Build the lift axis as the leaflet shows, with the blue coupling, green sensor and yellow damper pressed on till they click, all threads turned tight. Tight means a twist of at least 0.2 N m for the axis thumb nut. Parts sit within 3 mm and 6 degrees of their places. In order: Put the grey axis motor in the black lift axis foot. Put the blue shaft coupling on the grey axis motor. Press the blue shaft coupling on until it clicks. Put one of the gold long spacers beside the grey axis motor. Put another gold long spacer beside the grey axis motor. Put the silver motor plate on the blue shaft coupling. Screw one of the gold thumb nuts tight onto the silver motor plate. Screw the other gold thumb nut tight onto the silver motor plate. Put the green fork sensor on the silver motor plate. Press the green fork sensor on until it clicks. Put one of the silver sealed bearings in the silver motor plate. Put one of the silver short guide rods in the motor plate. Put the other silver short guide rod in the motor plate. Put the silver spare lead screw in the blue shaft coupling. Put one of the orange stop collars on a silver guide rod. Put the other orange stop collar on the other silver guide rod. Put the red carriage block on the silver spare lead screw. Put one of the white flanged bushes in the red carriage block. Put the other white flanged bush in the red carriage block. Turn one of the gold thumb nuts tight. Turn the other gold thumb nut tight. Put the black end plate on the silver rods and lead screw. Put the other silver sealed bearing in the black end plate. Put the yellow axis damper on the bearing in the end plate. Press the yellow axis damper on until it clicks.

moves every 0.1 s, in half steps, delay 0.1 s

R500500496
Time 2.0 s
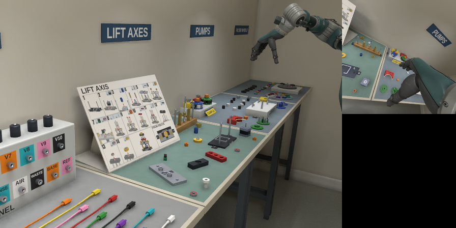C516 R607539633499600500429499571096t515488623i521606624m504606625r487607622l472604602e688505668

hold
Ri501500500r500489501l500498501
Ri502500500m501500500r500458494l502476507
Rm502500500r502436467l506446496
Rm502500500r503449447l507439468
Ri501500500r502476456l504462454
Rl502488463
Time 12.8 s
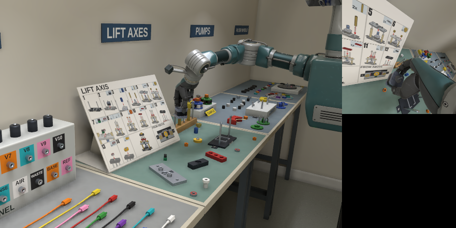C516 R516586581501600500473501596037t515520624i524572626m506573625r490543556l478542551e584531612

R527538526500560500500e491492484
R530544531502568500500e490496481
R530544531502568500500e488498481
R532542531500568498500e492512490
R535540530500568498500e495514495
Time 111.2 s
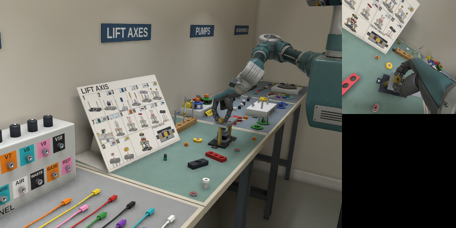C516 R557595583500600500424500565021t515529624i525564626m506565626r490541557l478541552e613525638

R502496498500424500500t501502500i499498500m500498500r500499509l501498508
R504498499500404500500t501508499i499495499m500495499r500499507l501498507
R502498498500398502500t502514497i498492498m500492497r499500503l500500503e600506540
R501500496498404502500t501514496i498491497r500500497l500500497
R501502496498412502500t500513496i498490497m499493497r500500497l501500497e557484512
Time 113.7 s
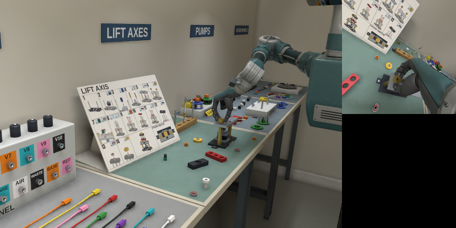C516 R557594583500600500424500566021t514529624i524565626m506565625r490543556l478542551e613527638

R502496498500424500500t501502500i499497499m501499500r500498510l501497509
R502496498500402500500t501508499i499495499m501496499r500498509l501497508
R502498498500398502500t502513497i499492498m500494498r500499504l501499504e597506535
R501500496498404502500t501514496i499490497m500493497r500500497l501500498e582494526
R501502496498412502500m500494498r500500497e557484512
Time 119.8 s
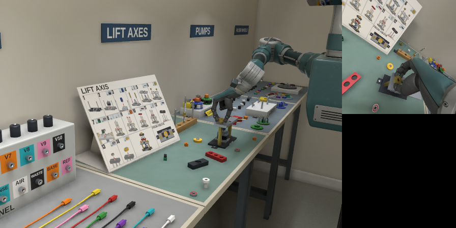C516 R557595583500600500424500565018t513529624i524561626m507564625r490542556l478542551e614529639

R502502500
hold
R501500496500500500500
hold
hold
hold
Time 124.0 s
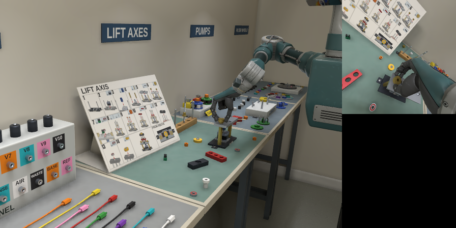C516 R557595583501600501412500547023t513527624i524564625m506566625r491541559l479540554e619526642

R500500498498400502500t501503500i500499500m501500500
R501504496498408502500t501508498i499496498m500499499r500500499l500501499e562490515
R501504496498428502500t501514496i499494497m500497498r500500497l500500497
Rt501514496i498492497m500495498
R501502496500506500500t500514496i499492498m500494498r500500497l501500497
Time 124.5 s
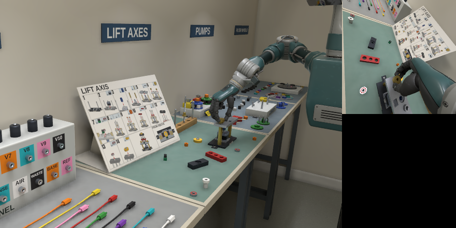C516 R557595583500600501405501469019t515529624i524563625m506564625r491540564l479539558e636525648

R501502496502550498500r500500497e485524503
R501502496502582500500l501501498
R500502498500600500500t503513496r499500497l500500498
R500502498502606500500
R501502496502606500500r500501497l500500498
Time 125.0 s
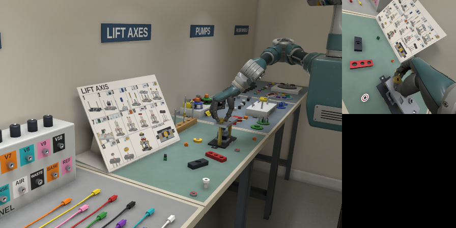C516 R557595583501600500401501513018t513530624i524562625m506564625r490540560l479540554e629529646

R501502496502590500500e410496454
R501500496502554500500
Rt504514497r499501499l500501499
hold
hold
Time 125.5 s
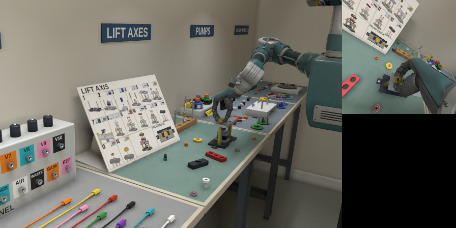C516 R557595583500600500426500567018t513530624i524562625m506564625r490541557l479540552e612528638

Rt502508498i499496499m500496499
R500500498500498498500t500501500i500499500m500499500
R500500498500496498500t500499500i500501500m500501500r501500500
R500500498500490500500t500498500i500501500m500502500
R502498498500460500500i500502500m500502500
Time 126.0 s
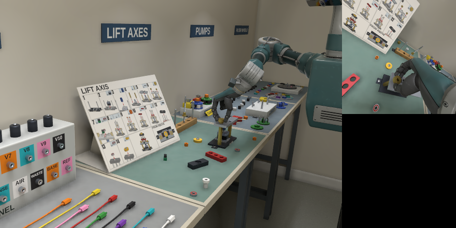C516 R557595583501600500425500566020t513528624i525563626m506564625r490542557l478541552e612528638

R502498498500424500500t502503500i499498500m500499500r500499509l500498508
R504496499500402500500t502509499i499495499m500496499r499499508l500499507
R502498498498396502500t502514497i498492498m500494498r499500504l500500503
R501500496498400502500t501515496i498490497m500493498r500500497l501501497e582498526
R501504496498406502500r500500497l501501497e555466510
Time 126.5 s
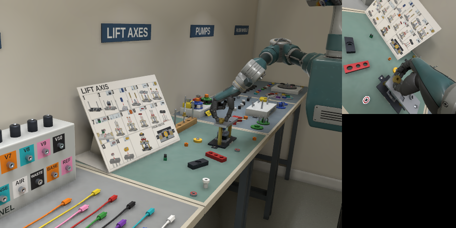C516 R557595583501600501400501509019t515530624i524564626m506565625r490541564l478539558e630529646

R501504496500436502500i499489497r500500497l501501498e529456500
R500502498500476502500r500500497l500501498
R501504496500524498500t500514496e495518503
R503504497500566498500i498491498r500501497l500500498
R503504497500592498500
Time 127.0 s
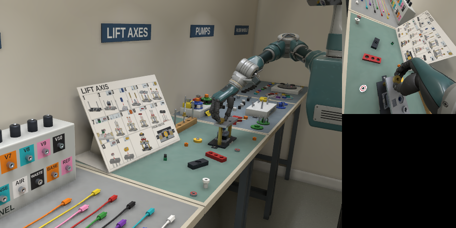C516 R557595583500600501405501470018t514530624i525562626m507564625r490541559l479541554e636524647

R500504498500604500500t503514496i498492497l500501498
R500504498500608500500
R500504498502606500500m499493497r500501499
R500502498502578498500
R503502497502538498500
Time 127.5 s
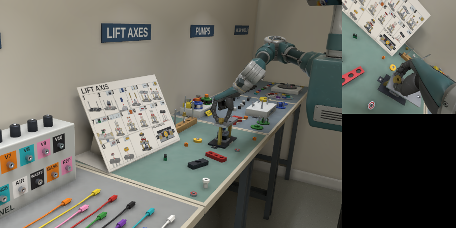C516 R557595583501600499415501553018t513530624i524562625m507564625r490542557l478542551e617527641

hold
R502502498
R501500496500500500500
hold
hold
hold
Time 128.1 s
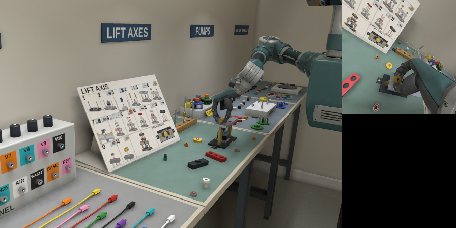C516 R557595583501600499425501566018t513530624i524562625m506564625r490542556l478542551e612527638

hold
R502500498t501507498i499496499m500497499
R502502498t501500500i500499500m500499500
R502502498502498500500t500499500i500501500m500501500
R502500498502492500500t500499500i500502500m500502500
R502498498500460500500t500498500i500502500m500502500
R500496498498424500500t502503499i499497499m500499500r500498510l501497508
R502494498500402500500t502509498i499494499m500496499r500498508l501497507
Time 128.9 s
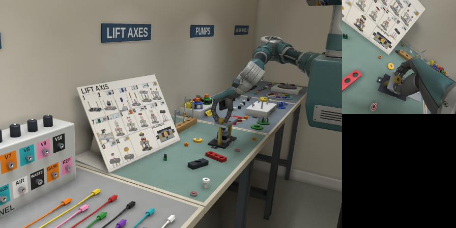C516 R557595583501600500414501551023t514528624i525565626m506566625r490542557l478542551e615527640

R500496498500398502500t502514496i498492498m500494498r500499504l501499503e595500535
R501500496498402502500t501515496i498490497m500494498r500500497l500500498
R501502496498410502500e560486515
R499502496497434503500r500500497l500501498
Rt500513496r500500497l501501498
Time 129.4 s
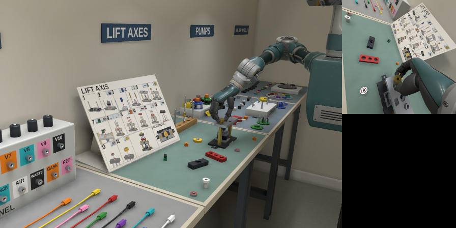C516 R557595584501600501404501471018t515531624i524564626m506564625r491540561l479539555e635526647

R501502496500516500500l501501498e499520504
R501502496500558498500r500501497l500501498
R501502496502588498500
R501502496502602500500
R498502498502606500500t503513497m500494498r499501499l500501499
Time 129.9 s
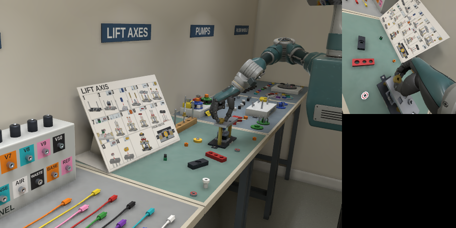C516 R557595583501600501400501507018t512531624i524564625m506565625r491541557l479541552e632528647

R498502498502606500500
R500502498502584500500
R500502498502546500500t505514496i499493498r500501499
hold
hold
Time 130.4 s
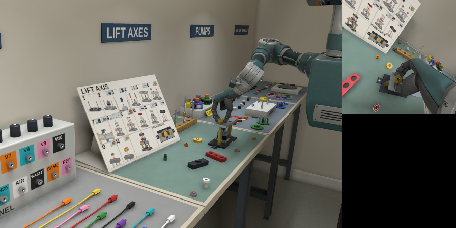C516 R557595583501600500425501566018t512530624i524563625m506564625r490542556l478542551e613529639

hold
R500500498500500500500
hold
hold
hold
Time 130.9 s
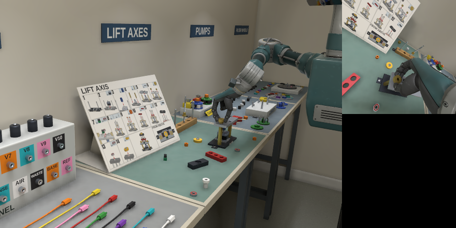C516 R557595583501600499425501566018t513531624i525563625m506564625r490543556l478542551e613529639

Rt503508498i499495499m500496499
R500500498502500500500t500501500i500499500m500499500
R500500498502498500500t500499500i500501500m500501500
R500498498500490500500t500499500i500502500m500502500
R500496498500460500500t500499500i500502500m500502500
R502496498500424500500t502503500i499498500m500499500r500497510l501497508
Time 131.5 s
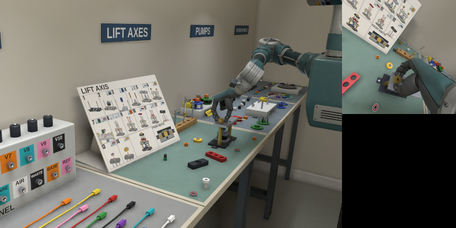C516 R557595583501600500421501562022t513528624i525565626m506566625r490543556l478542551e613529639

R502496498500404500500t502508498i499495499m500497499r500498509l501497507
R502496498498398502500t503512497i498493498m500495498r500499504l500499504
R501500496498400502500t501513496i498492497m500494498r500500497l500501498e581496523
R501504496498404502500t501513496i498491497r500500497e557466510
R499502496500436502500t500512497r500500497l501501498e527458500
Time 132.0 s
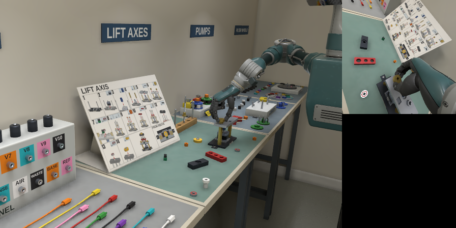C516 R558595583501600501401502483018t515531624i524565625m506564624r490540561l478540556e634529648

R498500498500476502500r500501497l501501498
R501502496500524500500i499492498l500501498e497518503
R501504496500566500500
R501502496500592500500t501513496r500501498l500500498
R501502496500602500500
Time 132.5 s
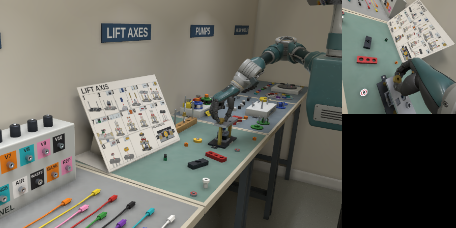C516 R557595583501600501400501492018t513531624i524564625m507564624r490541558l478541553e634527647

R500502498502606500500
R500502498502606500500t503512496r499501499l500501499
R500502498502578500500
R500502498502538500500
hold
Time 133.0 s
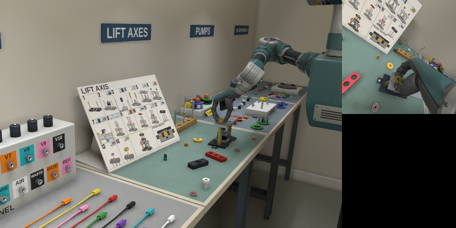C516 R557595583500600500425500566018t512531623i524563625m507564624r490543556l478542551e613528639

hold
Rt503512497i499494498
R500500498500498498500t501505499i500497499m500498499
Rt499500500i500501500m500501500
R500498498500492500500t500499500
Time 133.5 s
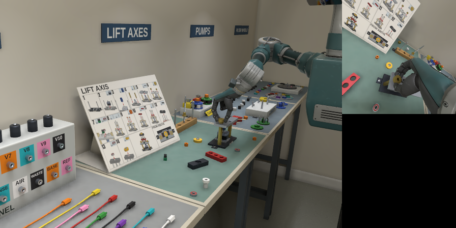C516 R557595583501600500424501565019t513530624i524564625m507564624r490543556l478542551e612528639

R500496498500460500500t500498500i499502500m500502500
R501494496500424500500t502502500i499500500m500501501r500498510l501497508e576496537
R502496498500404502500t503508499i499497500m500498500r500498508l501497507
R502498498498398502500t503514497i499494499m499495499r500499504l501499503
R500500498498400502500t501514496i499492498m499494498r500500497l501501498e584498526
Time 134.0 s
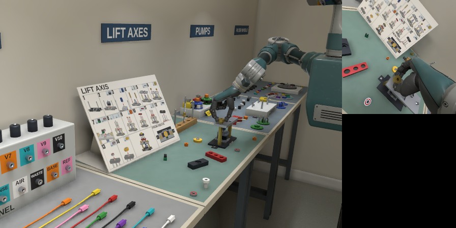C516 R557595583501600501402501518020t515530624i523565626m507566625r490541564l479539558e625528644

R499504496498404502500i499491498m500493498r500500497e554466507
R499504496500436502500t498512496i499491497m500494498r500500497l500500498e527460500
R498502498500478502500r500501497l500500498
R501504496500526500500i499493498l500500498e497518503
R500504498500566498500
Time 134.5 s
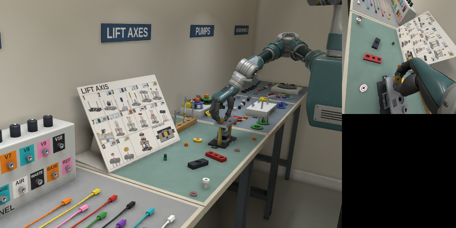C516 R557595583500600501406501466018t515530624i524563625m506564624r490541559l479540554e636523647

R500504498500592500500r500501498l500501498
R498504498502602500500
R500502498502606500500
R500502498502606500500r500501499l500501499
R500502498502580500500
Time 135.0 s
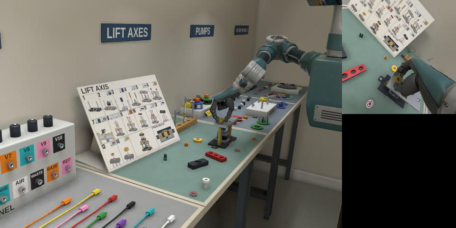C516 R557595583501600500411501545018t513531624i524563625m506565625r490542557l478541552e622526643

hold
hold
hold
R500500498500500500500
hold
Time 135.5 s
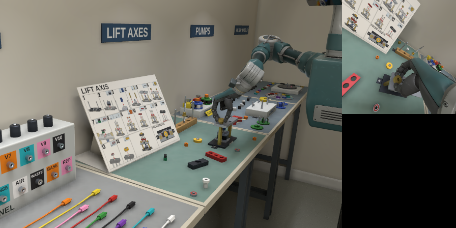C516 R557595583500600500424500565018t513531624i524563625m506565625r490543556l478542551e612526638

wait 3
R500500498500500500500
Rt503513497
hold
hold
Rt501508498i499496499m500497499
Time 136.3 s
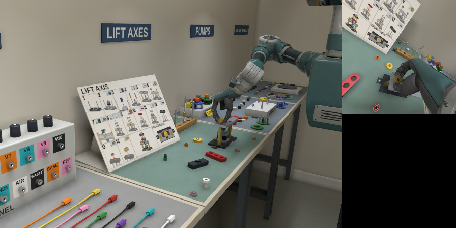C516 R557595583500600500424500565018t513530624i524563625m506565625r490543556l478542551e612526638

R502502498t500501500i500499500m500499500
Rt500499500i500501500m500501500
R502500498500492498500t500499500i500502500m500502500
R502498498500460498500t500498500i500502500m500503500
R502494498500424500500t502503500i500499500m500500501r500497510l501497509
R502494498500404502500t502508498i499496499m500497499r500498508l501497508
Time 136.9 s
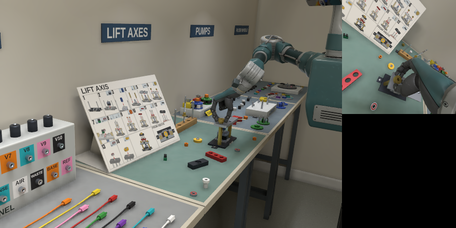C516 R557595583502600500414501551023t513528624i524565625m506567625r490543556l478542551e615526640

R500496498500398502500t502513497i499493498m500494498r500499504l501499504e596502537
R499500496498402502500t501514496i499491498m500493498r500500497l501501498
R499504496498408502500m500495498r500500497e555486512
R499504496497434503500i499491498r500500497l501500498
Rm500496499r500500497l500500498
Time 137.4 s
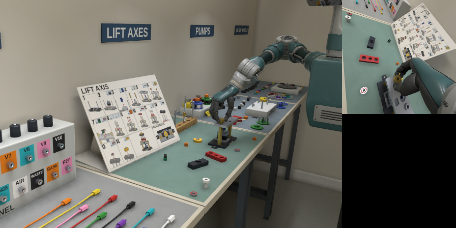C516 R557595583501600501405501470018t515531624i524564626m506564624r490541561l479540555e635526647

R501504496500516500500t500513496l500500498e501518504
R501504496500558498500
R501504496500588498500r500501498l500501498
R499504496502602500500
R499504496502608500500
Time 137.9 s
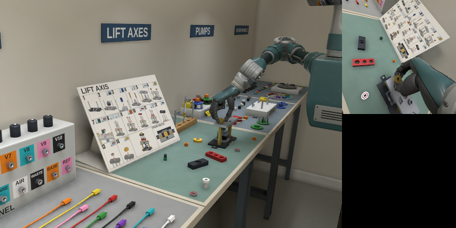C516 R557595583501600500400501506018t513531624i524564625m506565625r490541558l479540553e632527647

R498502498502608500500t503513497r499501499l500501499
R500502498502586500500
R500502498504546501500
R502502498t505513496i498494498r500501499
hold
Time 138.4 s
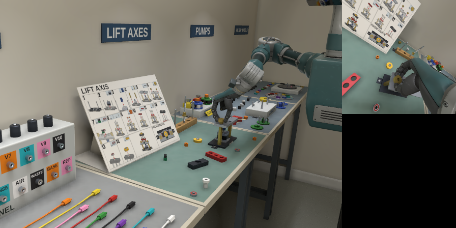C516 R557595583501600500425500566018t512531624i524563625m506565625r490542556l478542551e612528639

hold
R500500498500500500500
hold
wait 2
R500500498500500500500
hold
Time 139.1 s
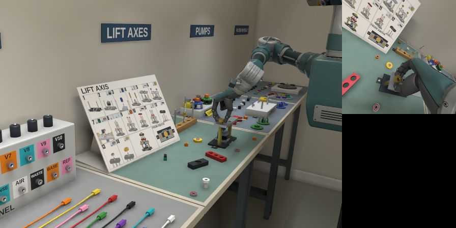C516 R557595583501600500425501566018t513531624i524564625m506565625r490543556l478542551e612528638

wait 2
Rt503509498i499494498m500496499
R500502498t501503500i500498500m500499500
Rt500499500i500501500m500501500
R500500498500492500500t500499500i500502500m500502500
R500496498500460500500t500499500i500502500m500502500
R502494498500424500500t502502500i499498500m500499500r500498510l501497508
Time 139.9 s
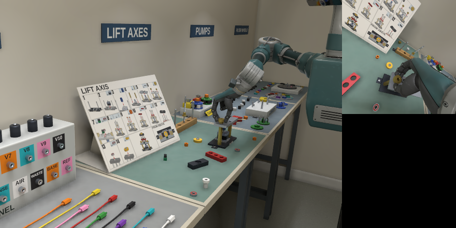C516 R557595583501600500423501564022t513529624i524565626m506566625r490543556l478542551e613528639

R504494501500402502500t502508499i499495499m500496499r500498509l501498507
R502496498500396502500t502513497i499492498m500494498r500499504l501499503e600502538
R500500498498400502500t501514496i499491497m500494498r500500497l501500498
R499504496498406502500i499490497m500494498r500500497l501500498e555468510
R499504496497436503500r500500497l500500498e529462500
